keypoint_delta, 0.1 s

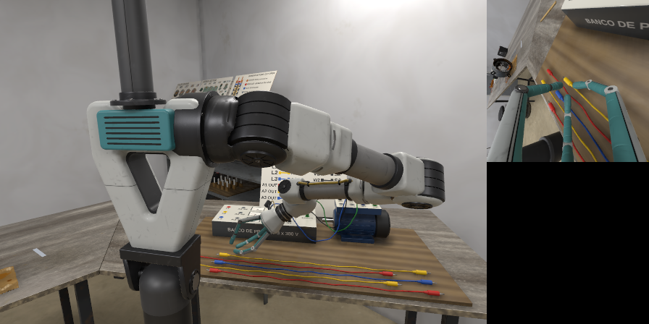R -42 505 937, -76 63 17, 61 78 -13, 24, tips 0 -18 199, 16 9 200, -16 9 200. Base. Camera 1461, -1 21 98, 100 3 0

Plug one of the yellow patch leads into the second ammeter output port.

R498502501502505499497498500t500500500i499499500m501499500 B500500500
